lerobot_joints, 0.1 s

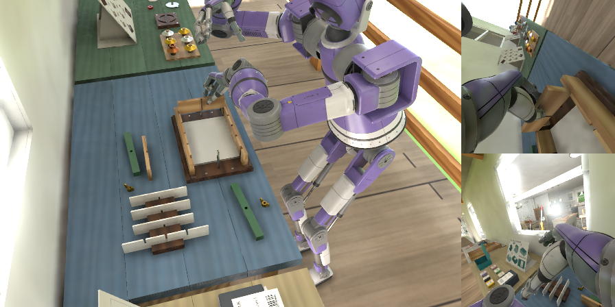R joints 96 46 -27 128 -97 69 -106, 413 -33 456, 1 81 -59, 93 22 31, 96, tips 15 -12 123, 21 106 124, 4 106 125, -13 107 122. L joints 100 -6 -97 99 31 -56 16, 390 -273 92, 57 -8 -82, 8 100 -4, 7, tips 15 -34 125, 25 -55 126, 6 -56 126, -10 -39 61. Torso joints 456. Base. Camera 750 873 946, -26 -68 -69, -93 37 0
{"right_j1.pos": 95.6, "right_j2.pos": 46.3, "right_j3.pos": -27.0, "right_j4.pos": 127.8, "right_j5.pos": -97.2, "right_j6.pos": 68.7, "right_j7.pos": -106.0, "right_grip.pos": 100, "right_thumb_x.pos": 14.9, "right_thumb_y.pos": -12.0, "right_thumb_z.pos": 123.1, "right_index_x.pos": 21.1, "right_index_y.pos": 105.6, "right_index_z.pos": 124.2, "right_middle_x.pos": 4.0, "right_middle_y.pos": 106.3, "right_middle_z.pos": 125.3, "right_ring_x.pos": -12.5, "right_ring_y.pos": 106.7, "right_ring_z.pos": 121.6, "left_j1.pos": 99.8, "left_j2.pos": -6.3, "left_j3.pos": -97.2, "left_j4.pos": 99.2, "left_j5.pos": 31.4, "left_j6.pos": -56.5, "left_j7.pos": 16.1, "left_grip.pos": 7, "left_thumb_x.pos": 14.7, "left_thumb_y.pos": -33.6, "left_thumb_z.pos": 124.8, "left_index_x.pos": 24.8, "left_index_y.pos": -55.0, "left_index_z.pos": 126.0, "left_middle_x.pos": 6.3, "left_middle_y.pos": -56.3, "left_middle_z.pos": 125.7, "left_ring_x.pos": -9.6, "left_ring_y.pos": -38.7, "left_ring_z.pos": 61.3, "t1.pos": 455.6, "forward.pos": 0.0, "left.pos": 0.0, "turn_left.pos": 0.0}

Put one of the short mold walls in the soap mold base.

{"right_j1.pos": 95.7, "right_j2.pos": 46.3, "right_j3.pos": -27.0, "right_j4.pos": 127.8, "right_j5.pos": -97.2, "right_j6.pos": 68.7, "right_j7.pos": -106.0, "right_grip.pos": 100, "right_thumb_x.pos": 14.9, "right_thumb_y.pos": -12.0, "right_thumb_z.pos": 123.1, "right_index_x.pos": 21.1, "right_index_y.pos": 105.6, "right_index_z.pos": 124.2, "right_middle_x.pos": 3.9, "right_middle_y.pos": 106.3, "right_middle_z.pos": 125.3, "right_ring_x.pos": -12.6, "right_ring_y.pos": 106.7, "right_ring_z.pos": 121.6, "left_j1.pos": 94.5, "left_j2.pos": -5.9, "left_j3.pos": -95.8, "left_j4.pos": 98.2, "left_j5.pos": 28.3, "left_j6.pos": -57.1, "left_j7.pos": 12.7, "left_grip.pos": 0, "left_thumb_x.pos": 16.7, "left_thumb_y.pos": -49.6, "left_thumb_z.pos": 120.0, "left_index_x.pos": 22.9, "left_index_y.pos": -47.7, "left_index_z.pos": 123.3, "left_middle_x.pos": 6.3, "left_middle_y.pos": -49.8, "left_middle_z.pos": 122.6, "left_ring_x.pos": -9.6, "left_ring_y.pos": -38.7, "left_ring_z.pos": 61.4, "t1.pos": 455.7, "forward.pos": 0.0, "left.pos": -0.3, "turn_left.pos": 0.0}
